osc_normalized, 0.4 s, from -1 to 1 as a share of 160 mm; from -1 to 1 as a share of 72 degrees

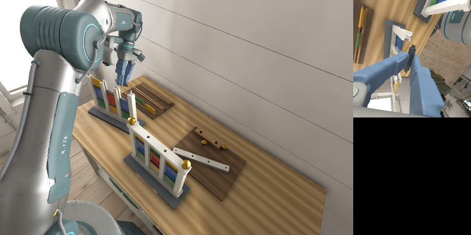R 539 309 1034, -37 -3 -93, -92 -7 38, 9. Base. Camera 141 -202 1500, 60 32 -73, 56 -82 11

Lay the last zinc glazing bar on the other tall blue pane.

[0.002, -0.003, -0.022, 0.002, 0.000, 0.018, 0.84, 0.000, 0.000, 0.000]
